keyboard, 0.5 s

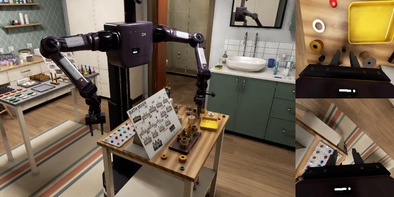R -301 703 1126, 0 100 1, -98 0 -22, 47. L 377 754 1500, 0 100 0, -42 0 -91, 30. Base. Camera 814, 0 40 92, 100 1 0

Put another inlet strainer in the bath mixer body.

L> d3 f26
